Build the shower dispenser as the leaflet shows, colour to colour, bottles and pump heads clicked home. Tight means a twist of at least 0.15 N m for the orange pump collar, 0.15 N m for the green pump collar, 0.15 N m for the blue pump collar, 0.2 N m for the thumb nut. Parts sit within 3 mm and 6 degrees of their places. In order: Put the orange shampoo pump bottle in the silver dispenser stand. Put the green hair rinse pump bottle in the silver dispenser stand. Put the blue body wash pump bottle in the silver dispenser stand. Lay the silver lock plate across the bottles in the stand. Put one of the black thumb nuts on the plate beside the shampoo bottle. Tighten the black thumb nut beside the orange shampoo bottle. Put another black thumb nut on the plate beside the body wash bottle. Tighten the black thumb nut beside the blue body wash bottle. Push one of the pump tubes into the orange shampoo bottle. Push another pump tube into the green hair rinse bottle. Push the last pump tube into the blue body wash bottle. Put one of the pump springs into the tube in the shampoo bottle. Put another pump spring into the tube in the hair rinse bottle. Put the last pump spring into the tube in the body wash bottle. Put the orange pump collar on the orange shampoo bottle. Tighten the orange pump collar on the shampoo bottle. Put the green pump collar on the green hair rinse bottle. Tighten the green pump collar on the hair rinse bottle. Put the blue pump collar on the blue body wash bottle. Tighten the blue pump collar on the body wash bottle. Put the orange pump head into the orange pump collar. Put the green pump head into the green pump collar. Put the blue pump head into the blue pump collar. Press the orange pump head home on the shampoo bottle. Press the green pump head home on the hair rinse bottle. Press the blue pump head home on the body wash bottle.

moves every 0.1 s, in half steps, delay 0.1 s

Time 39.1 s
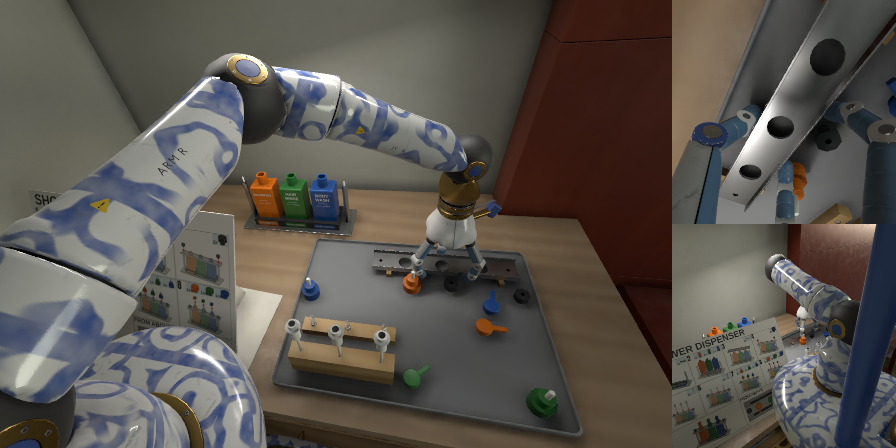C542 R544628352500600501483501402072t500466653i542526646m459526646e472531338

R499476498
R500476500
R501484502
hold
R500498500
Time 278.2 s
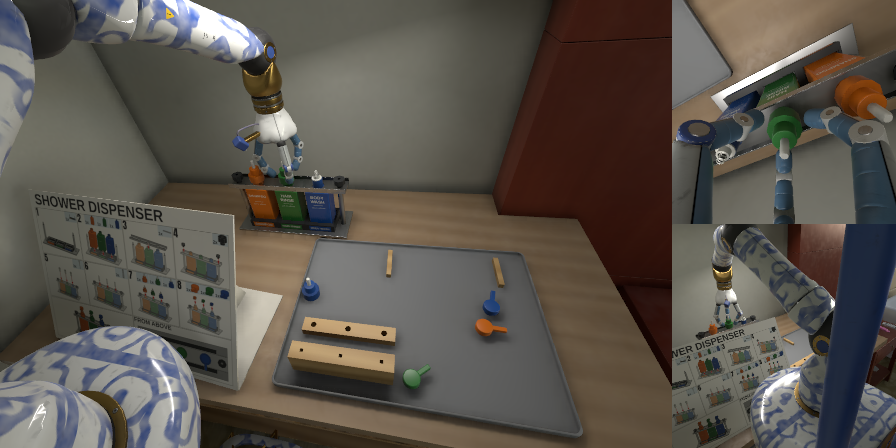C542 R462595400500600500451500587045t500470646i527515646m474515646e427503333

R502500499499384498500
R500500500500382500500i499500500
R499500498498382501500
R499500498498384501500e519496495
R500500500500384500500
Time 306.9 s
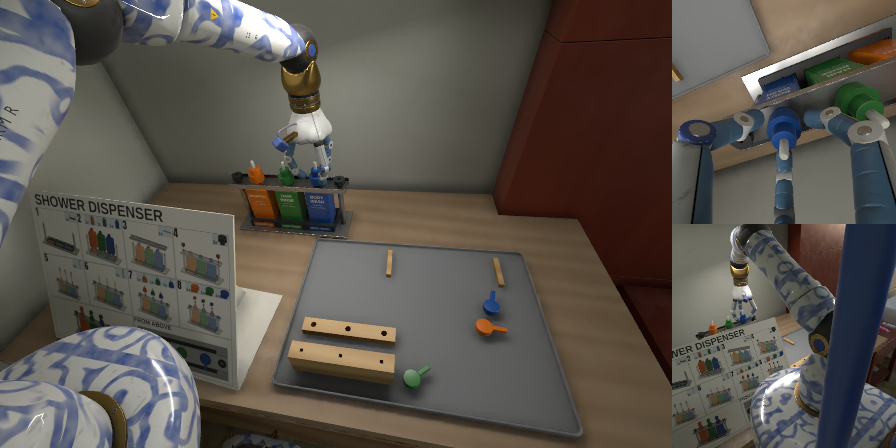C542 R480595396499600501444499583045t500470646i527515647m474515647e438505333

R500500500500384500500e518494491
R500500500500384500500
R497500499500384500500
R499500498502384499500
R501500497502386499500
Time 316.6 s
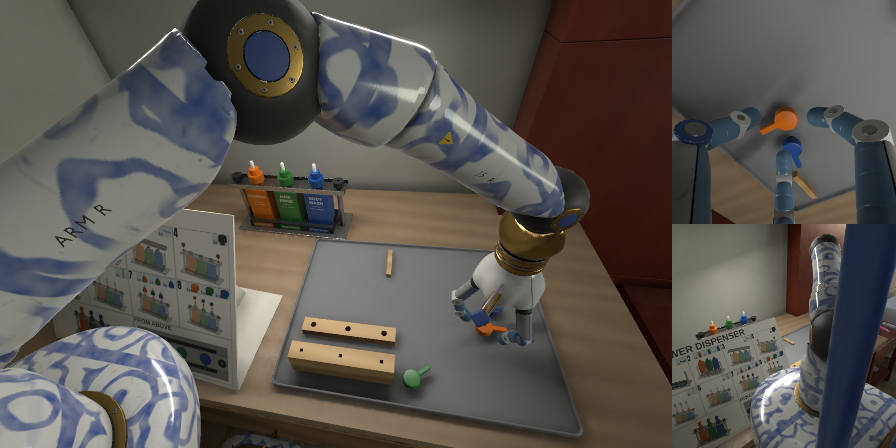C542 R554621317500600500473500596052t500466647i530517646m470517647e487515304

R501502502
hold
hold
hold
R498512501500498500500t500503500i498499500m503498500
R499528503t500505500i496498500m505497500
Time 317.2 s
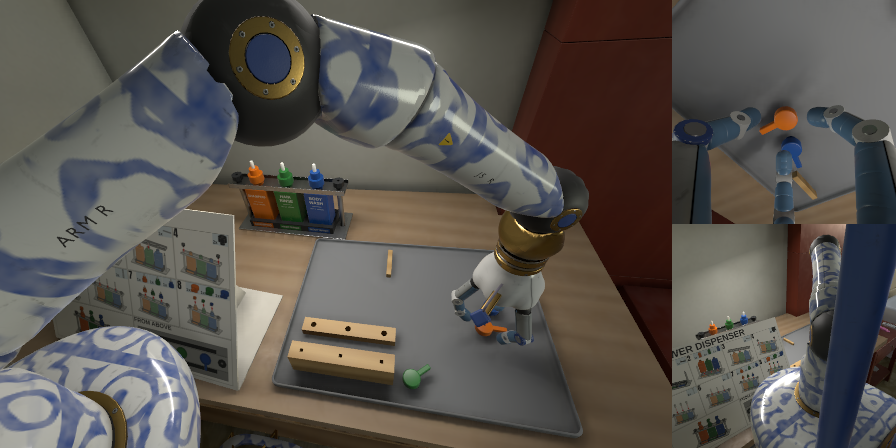C542 R554621317500600500472500596052t500466647i530517646m471517647e487515304

R499534503500498500500t500505500
R499530503t500505500i496498500m505497500
R499518503t500504500i496498500
hold
R500500500t500504499i495497499m505497498
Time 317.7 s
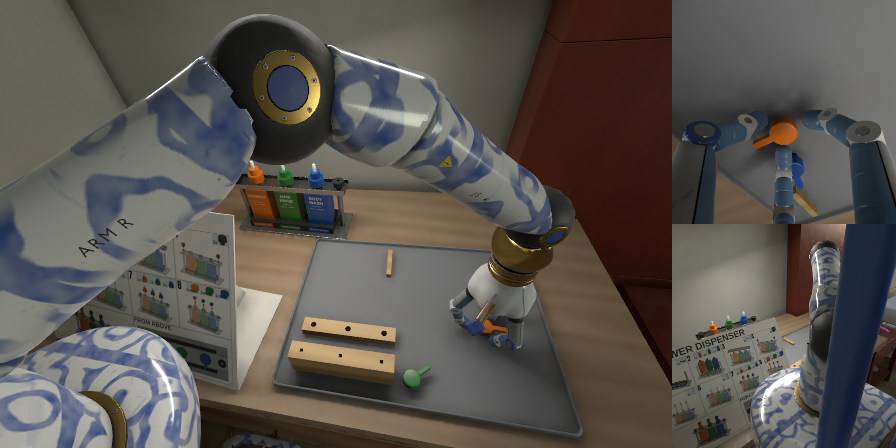C542 R554628318500600500471500596038t500474647i524514646m477513647e488519305

Rt500509497i489494496m512493495
Rt500502500i499499500m502499500
R500500500t500502501i499499502m501500502
Rt500499501i501500501m499501501
Rt500506498i492496497m508496497
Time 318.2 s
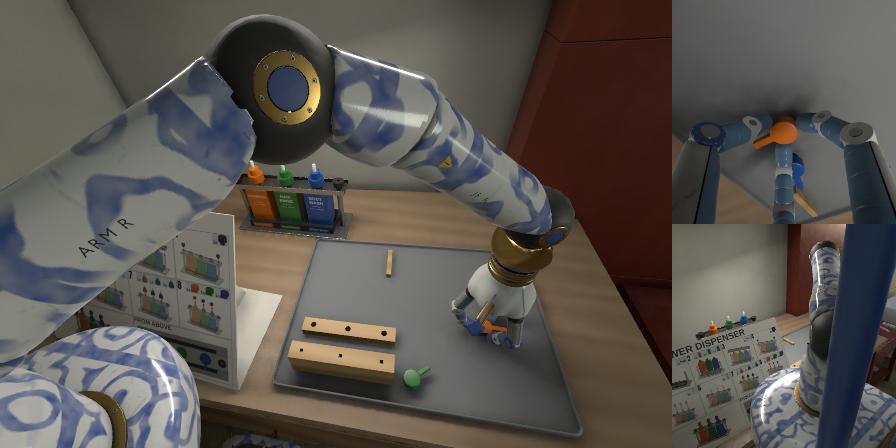C542 R554628318500600500471500596027t500479646i520511646m482510646e488519305

Rt500511495i486492493m514492493
Rt500499501i501501501m499501501
Rt500503499i496498499m503498499
Rt500508497i490495496m509495496
R500498500t500511495i486492493m513492493
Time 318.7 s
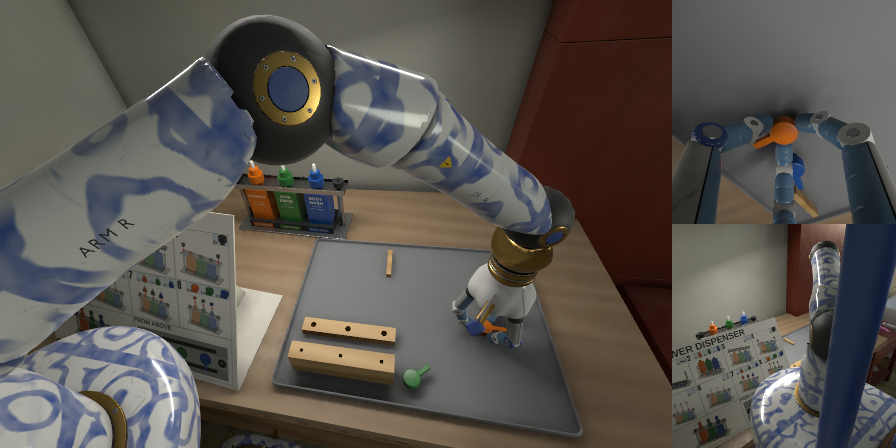C542 R554628318500600500471500596024t500480646i518510646m484509646e488519305

R500486500
R500474500
R500470500
R500472500
R499484498501500502500
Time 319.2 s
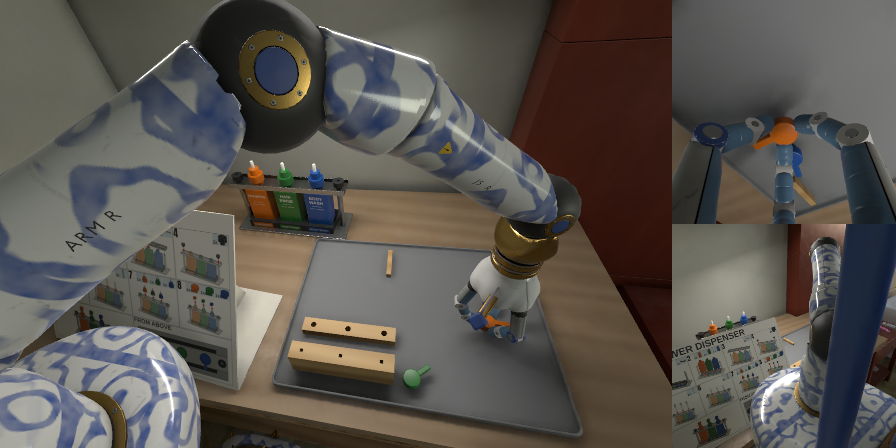C542 R554623318500600500471500596022t500481645i517510646m484509645e488517304

hold
hold
hold
R485492512500506500500
R465482528500514500500
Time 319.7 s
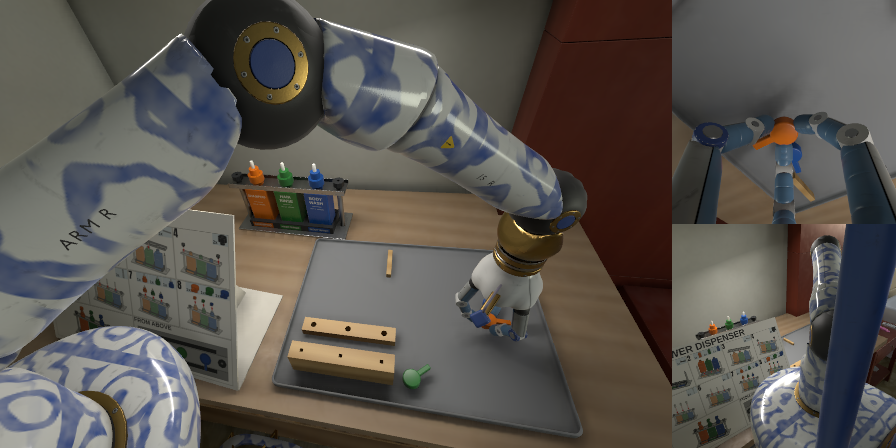C542 R554622318499600501472499596022t500481645i517510646m484509645e487516304

R439470548500524500500
R420462562500532500500
R407456571500538500500
R402454575498540501500e412452545
R398454576498540501500e409458542
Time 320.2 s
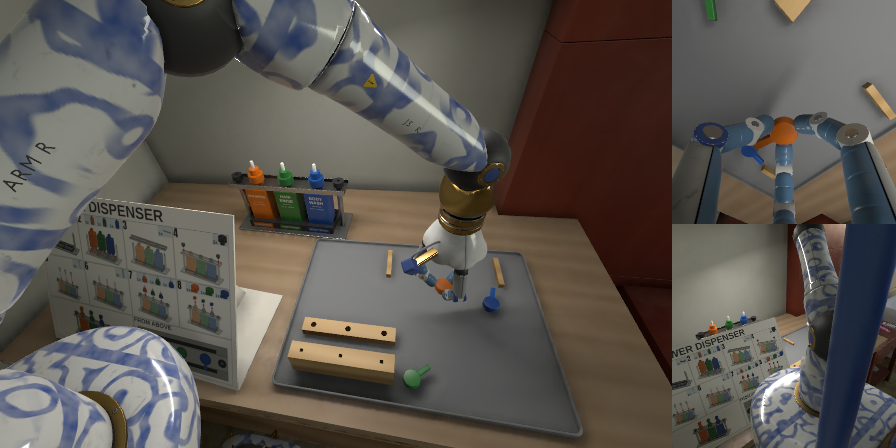C542 R535613332500600501498499600022t500481645i517510646m484509645e474504312

R398454576499540503500e411462535
R398452576501542502500
R400454576501542502500
R400454576498540501500
R401454577498540501500
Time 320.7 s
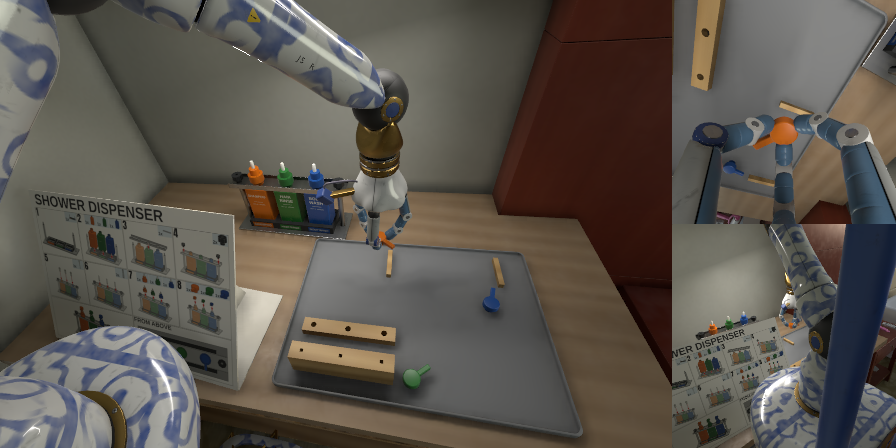C542 R509601352500600501534499594022t500481645i517510646m485509645e451494320

R399454578501542502500
R398454576501542502500e421492510
R399454574501540502500
R398454576500540500500
R400454575500542500500
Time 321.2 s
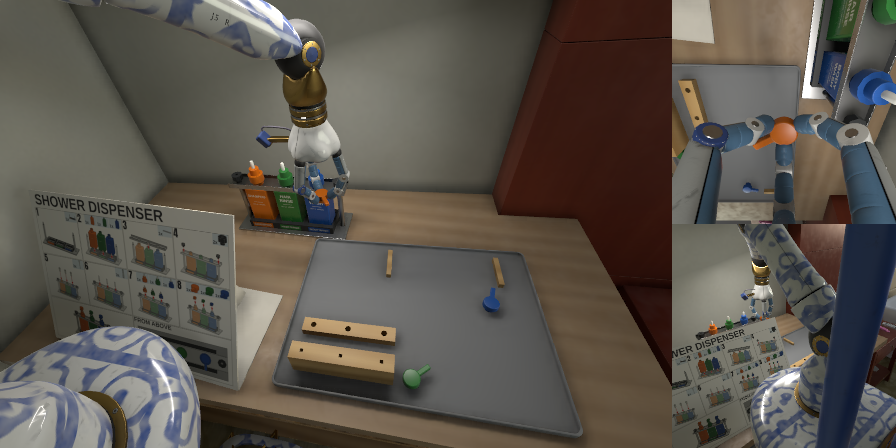C542 R482589372500600501566500575022t500481645i517510646m485509645e430490323

R400456576499542503500
R398462576499542503500t500509496i488492493
R399472578501542502500
R400486576503540501500e451534523
R406502569501534502500
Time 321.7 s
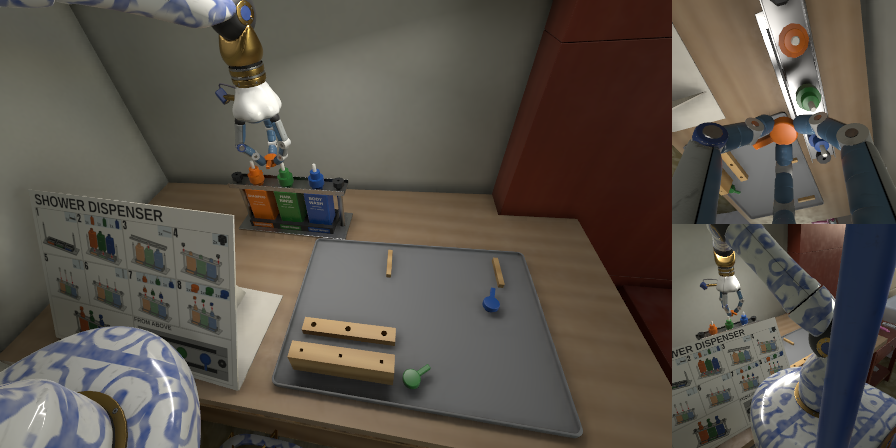C542 R456579392500600500589500545022t500481646i517509645m484509645e415493326

R428510554500522500500
R454512536
R478508517503502501500
hold
hold
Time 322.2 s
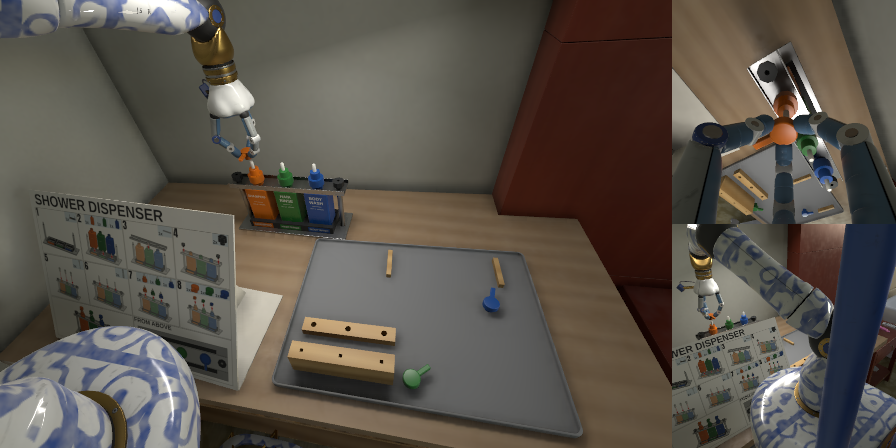C542 R442581403500600500595500533022t500481646i517509645m484509645e408501331

R500498500
R500500500
R503504501500502500500
R507510502498504501500
R505508502
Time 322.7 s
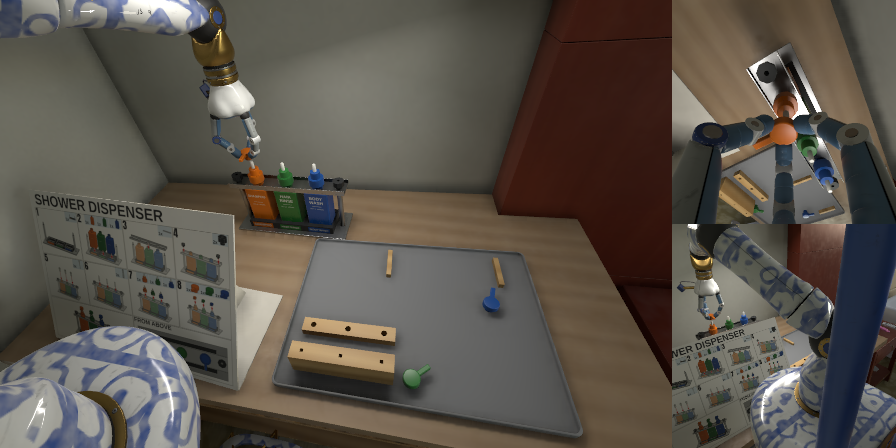C542 R443581403499600500595501532022t500481646i517509645m484509645e408501331

hold
hold
hold
hold
R500504500499500498500t500513494i484489491m517490490
R501508502t500514493i483489490m518489489
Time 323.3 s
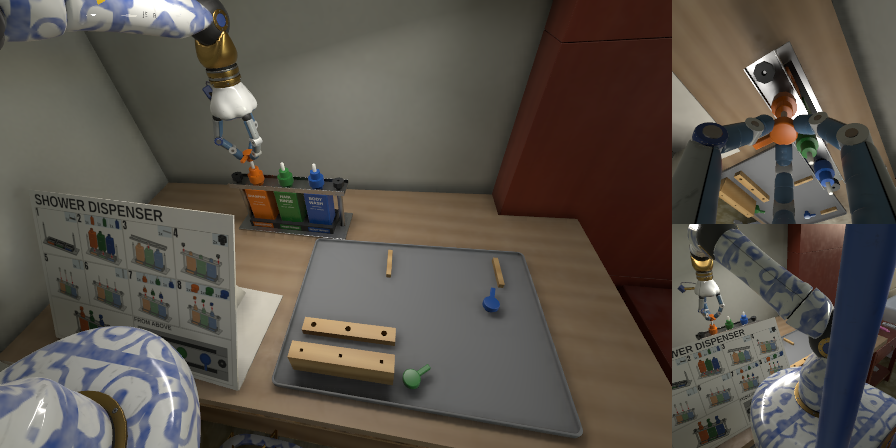C542 R443582403499600500595501531022t500481646i517509645m484509645e409502332

R501510502
R502510499t500515493
hold
hold
R500504500
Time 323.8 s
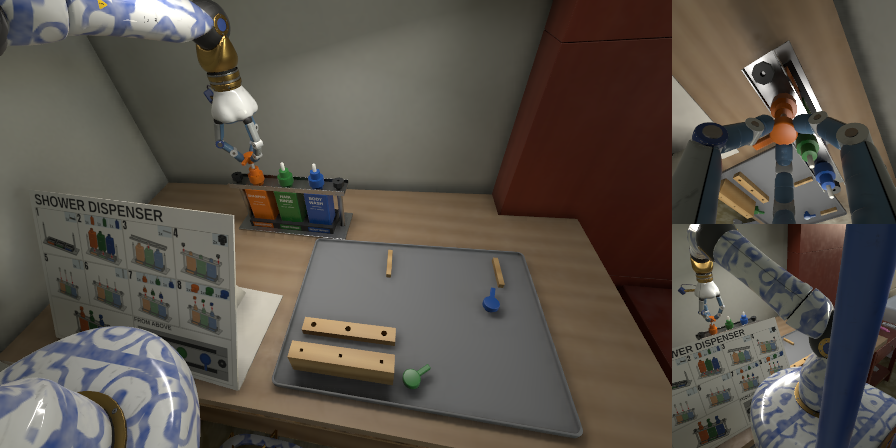C542 R443584403500600500595500531021t500481645i517509645m485509645e409503332

hold
Rt500517492i480488487m519487487
R502512499500502500500t500518491i478487486m521486486
R502522499500504500500
R502528499500504500500t500519490
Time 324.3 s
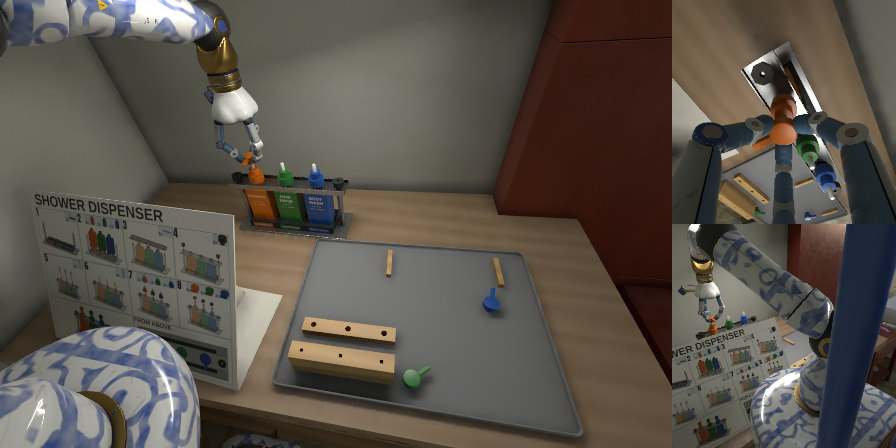C542 R443585403500600500595500530021t500481645i516508645m485508645e409503332

R500530500498504501500
R500522500
Ri477488486m522488486
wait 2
R500512500
R501506502
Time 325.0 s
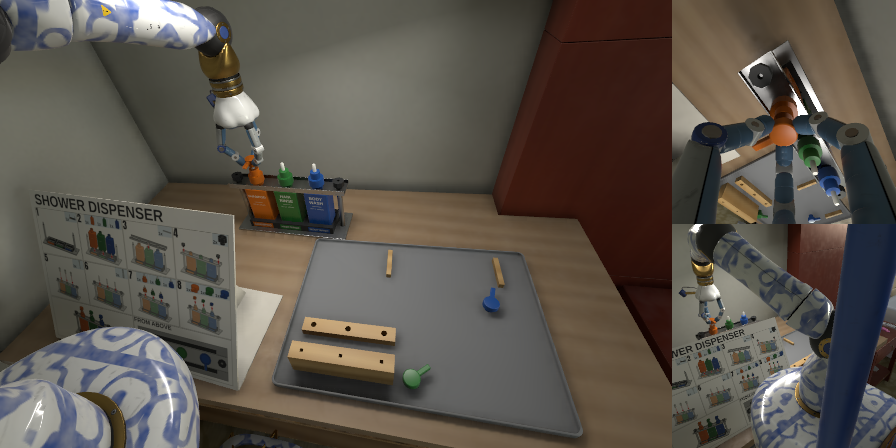C542 R443587403500600500596501528021t500481645i516509644m485509644e409504333

R501500502
R502496499500502500500
hold
hold
R500496500t500514494i482490490m517490490
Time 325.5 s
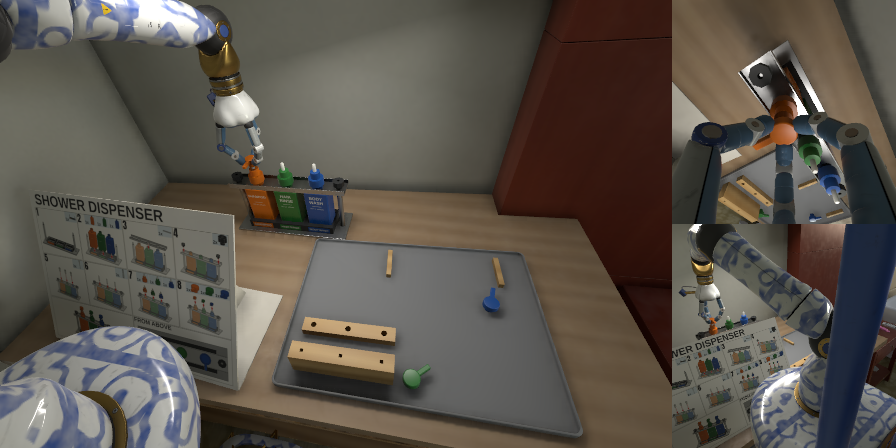C542 R443586403499600499596501527021t500481645i516509645m485509645e409504333

Rt500505498i494496497m506496497
Rt500499500i501500500m499500500
Ri501501500m499501500
Rt500499500i501501500m499501500
R500494500t500498499i501501499m499501499
R500480500t500494500i505503500m494504500
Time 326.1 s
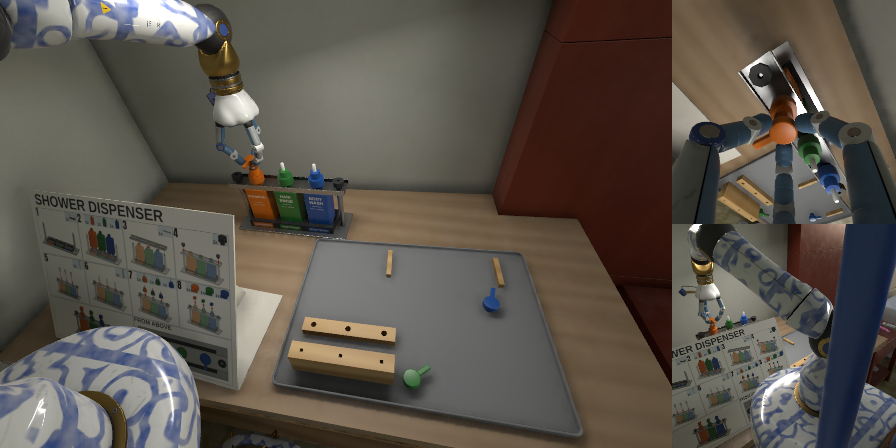C542 R443586403499600499596501527026t500478646i519510645m483510645e409504333

R502468499t500489501i509506501m489506501
R507470491i509506501
R517478477500504500500m493504501
R534486453500516500500
R551494430500528500500t500499500i502501500e494464472
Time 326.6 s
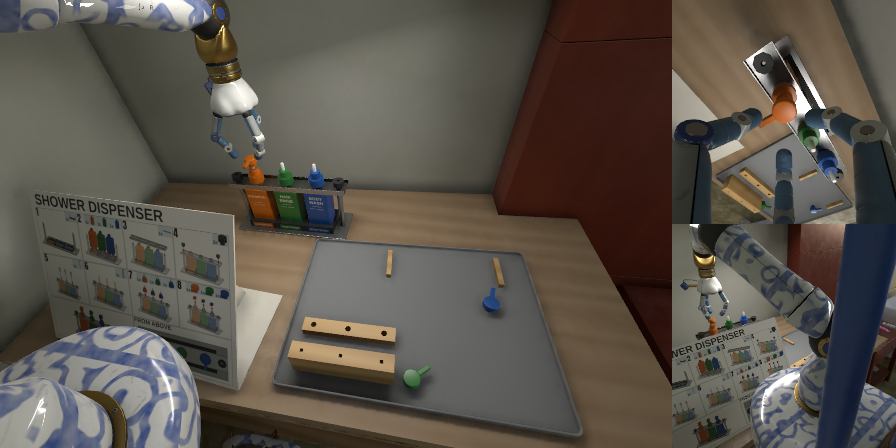C542 R445580401500600500596501526048t500468646i527516646m473516646e409500330

R565512410500540500500t500499500m499501500
R574528400499550498500
R576536395497556499500
R576538395497556499500m499500500
R576538395499556498500
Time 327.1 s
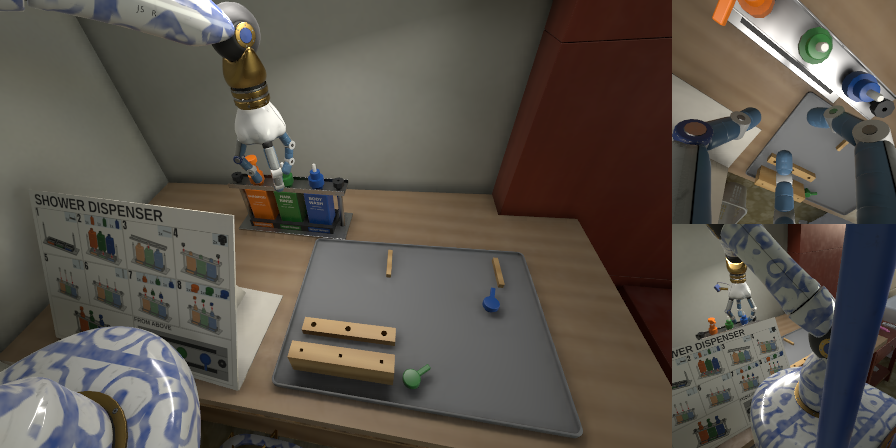C542 R463585375499600500599501484052t500466647i529517646m471517646e409491324

R577538397499556498500e522496501
R576538395497554499500e529504509
R576540395497554499500e538508511
R576540395499554498500e547510510
R576538395499556498500e554514512
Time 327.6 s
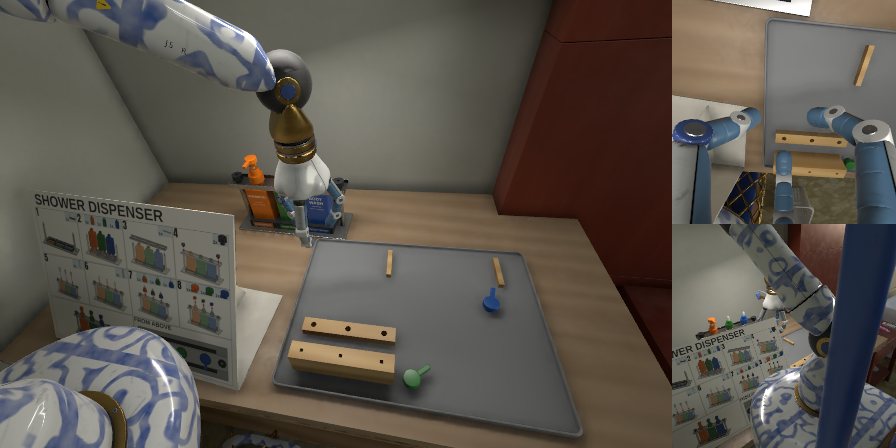C542 R483596348500600500579500439052t500466647i529517646m471517646e417490324

R576538395500556500500e563518515
R576538395500554500500
R574538396499554498500
R574538396499554498500
R574538396499554498500
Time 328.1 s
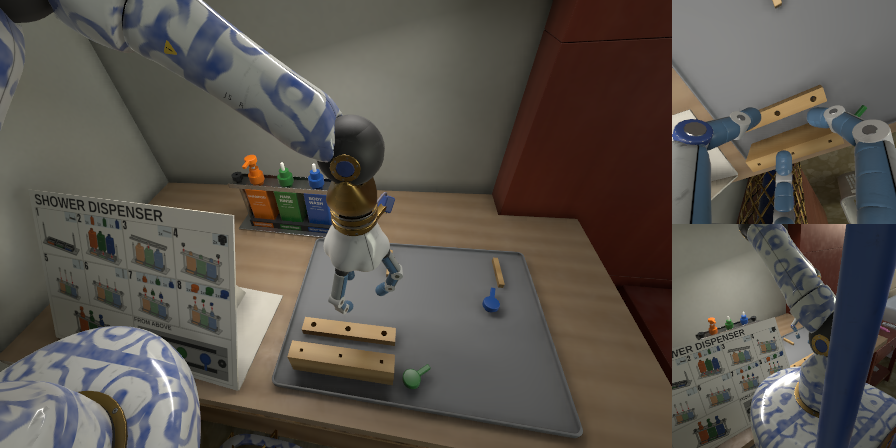C542 R502606321500600500539500408052t500466647i529517646m471517646e435495326

R573538398499554498500
R564536412499546498500e580544496
R549536431499536498500
R530538459499520498500
R512540485499508498500
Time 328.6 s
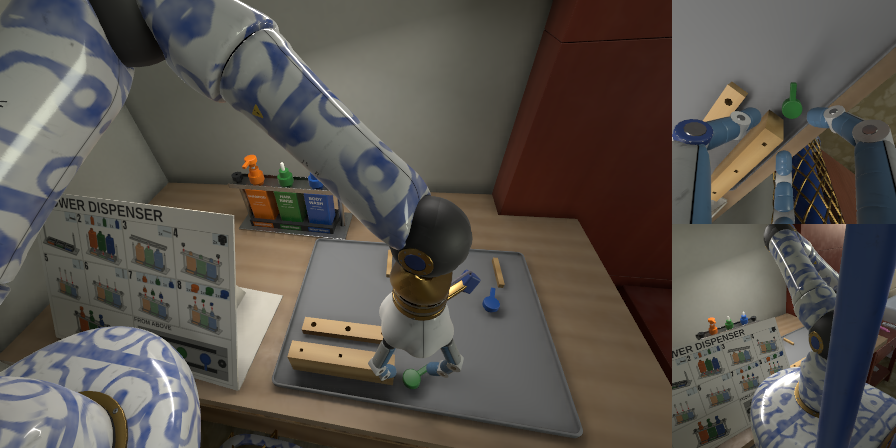C542 R518616298500600500499500400052t500466647i529517646m471517646e457505325

R501526497
R500508500
hold
R501500502500500500500
hold
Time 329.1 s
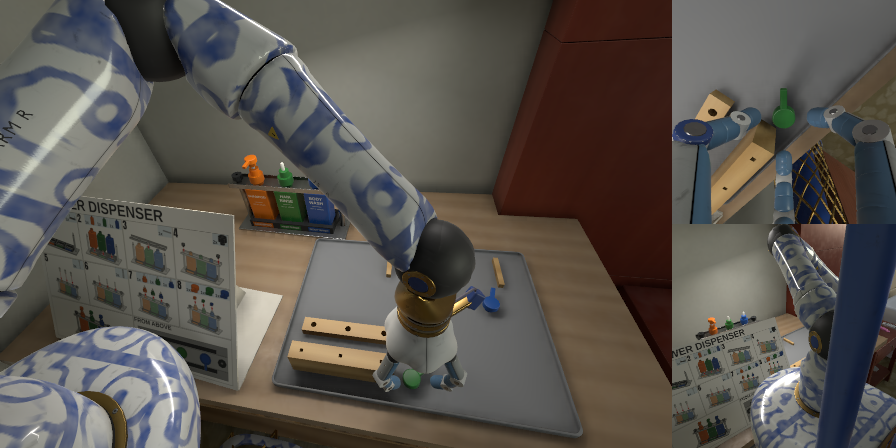C542 R519620297500600500498500400052t500466647i529517646m470517646e461508325

hold
R499514498t500503500i499499500m502499500
R497530499t500505500i497498500m504498500
R499536498501498502500t500505500
R499532498t500505500i497498500m504498500
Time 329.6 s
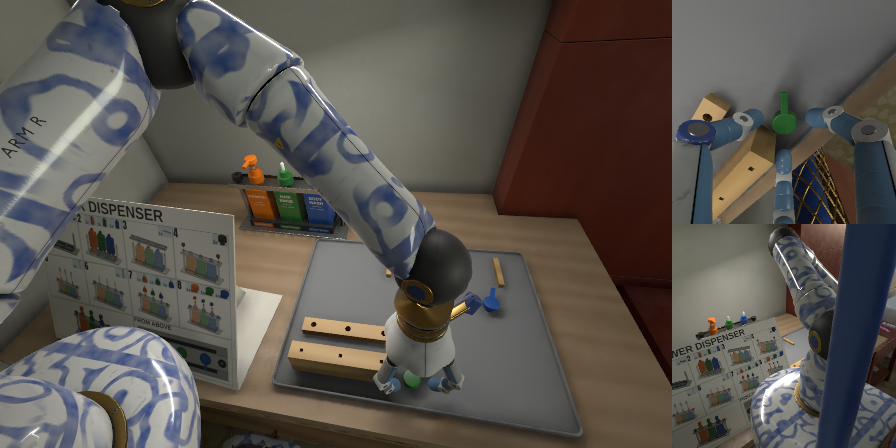C542 R519625297500600500498500400047t500470647i528516646m473516646e462510325

R499520498t500504500i497498500m504498500
Ri497498500m504498500
Ri497498500
Rt500503499m503498499
R500500500t500502500i499500500m501499500
Rt500504500i497499500m503498500
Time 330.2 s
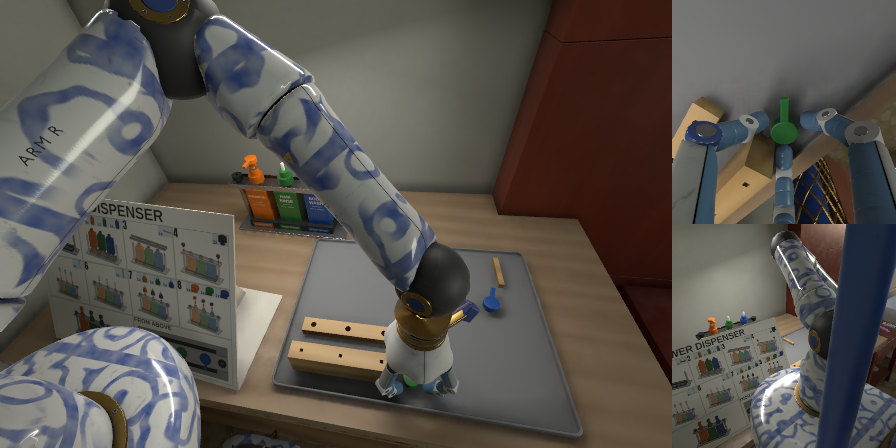C542 R519628297499600500499500400036t500475646i523513646m478513646e464513325

Rt500504501i497499501m503498501
Rt500504500m503498500
Rt500505500i496498500m504498500
Rt500505500i495497500m504498500
Rt500505500m504498500
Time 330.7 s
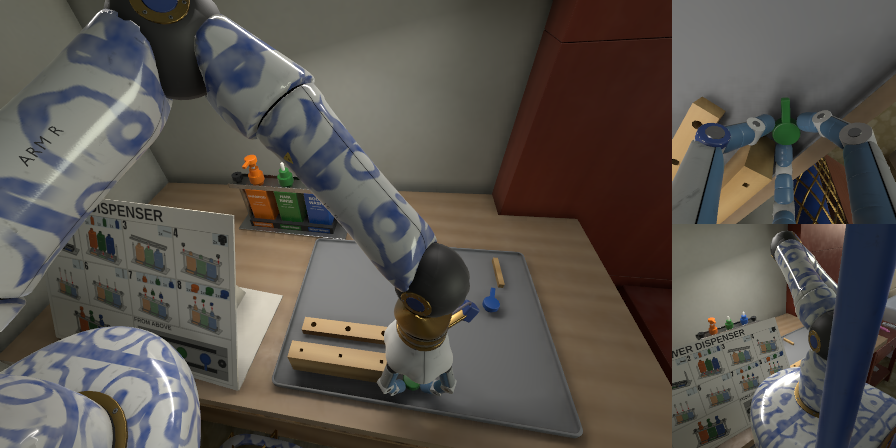C542 R519628297499600500499500400025t500482647i519511647m482510647e464513325

Rt500502498i496498498m503498498
Rt500507496i491495495m509495495
Rt500511494i486491492m514492492
R500498500i485491492m515492492
R500486500
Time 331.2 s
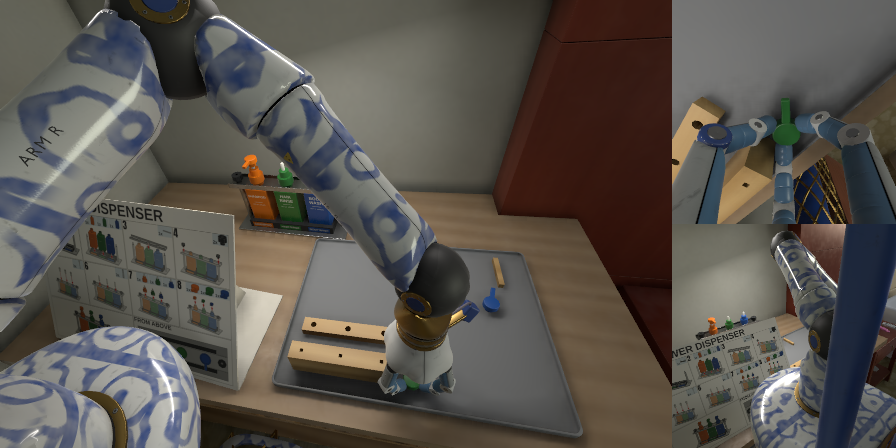C542 R519628297499600500499500400022t500483646i518510646m484509646e464513325

R500474500m514492493
R500470500
R498474501
R500484500
R500494500
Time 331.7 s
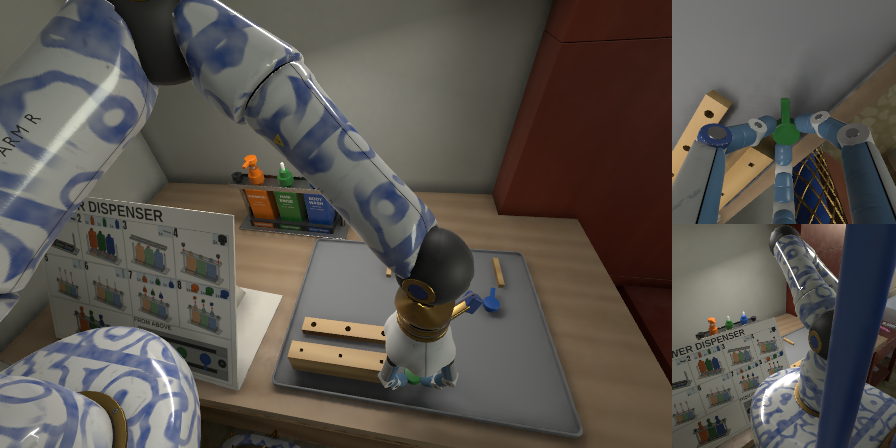C542 R519622297499600500499500400022t500483646i518510646m484509646e462509325

hold
hold
R500476500e488490502
R499454503500496500500e478476499
R491450516500482500500e469466497
R482458532500464500500e461466498
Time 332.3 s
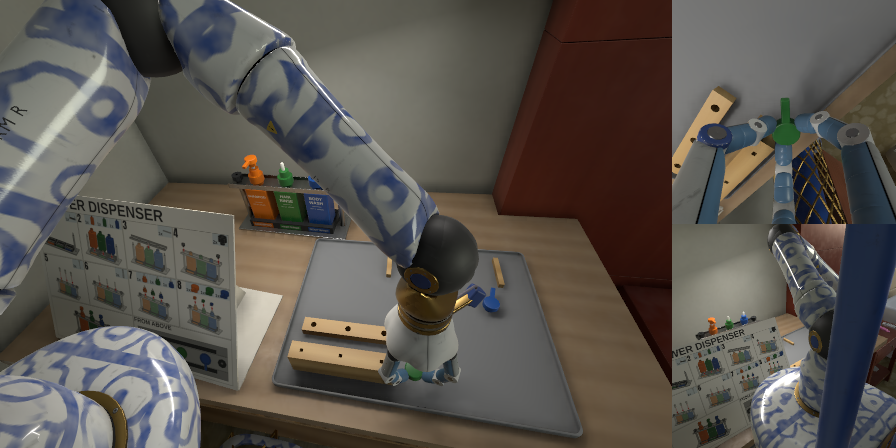C542 R519619297499600500499500400022t500483646i518510646m484509646e460506325

R470464556500436500500e449462500
R457468574500414500500e442458498
R451468586500400500500e440458494
R449468592501396502500e441460490
R449468592500396500500
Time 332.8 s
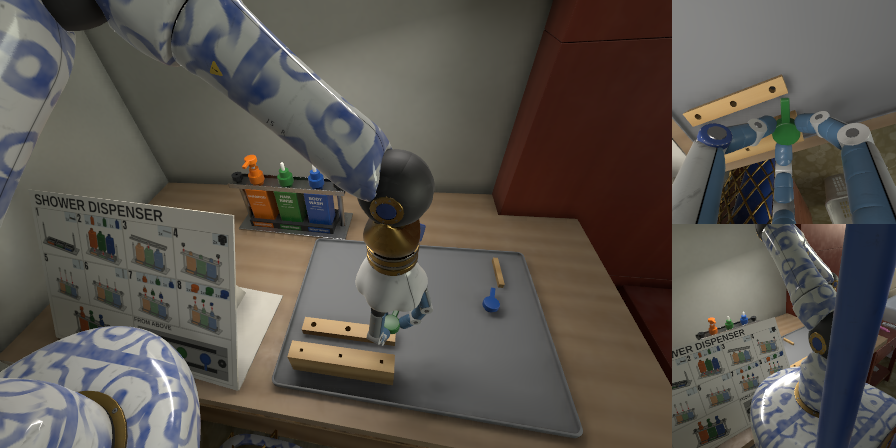C542 R511609310500600500549500413022t500483646i518510646m484509646e446496324

R448470590500396500500
R448468590499396503500
R451468591499396503500
R451468591501396502500
R448468590500396500500e473484491
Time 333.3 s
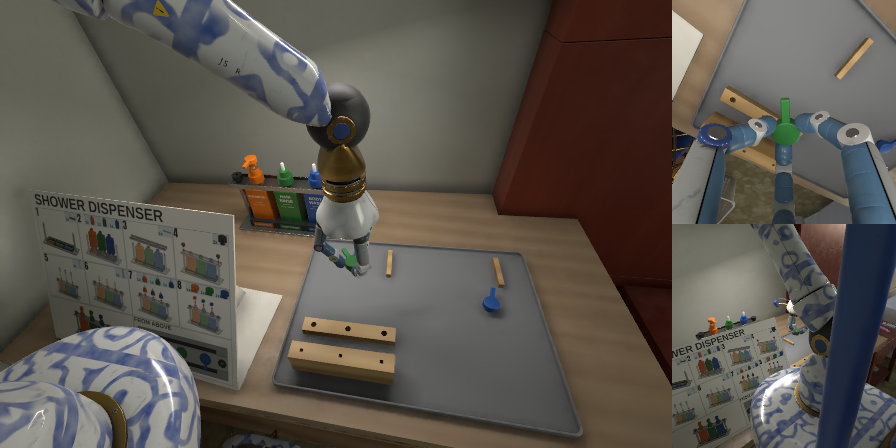C542 R497599336500600500600500500022t500483646i518510646m484509646e434487320

R448468590500396500500e476490494
R447468592501396502500e483494495
R450468589501396502500
R450468589500396500500
R448468590500396500500
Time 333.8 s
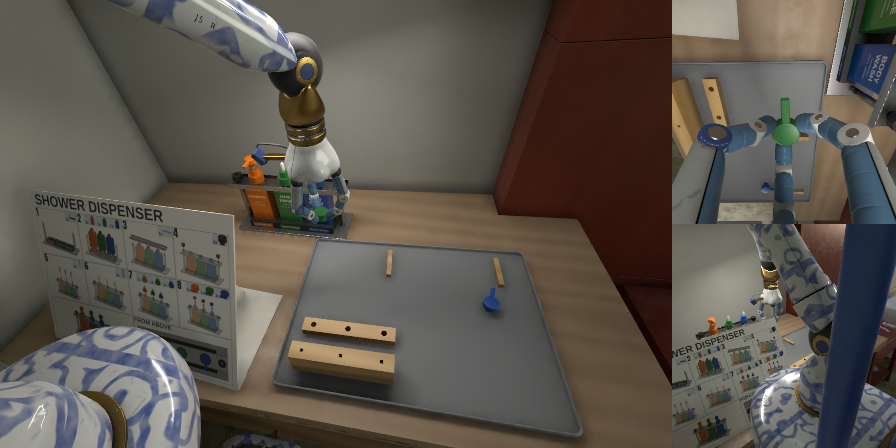C542 R483591360500600500558500582022t500483646i518510646m484509646e429485318

R448470590501396502500
R451470591501396502500
R451470591500396500500e502522523
R449476587500402500500e500528528
R451484582501414502500e502534529
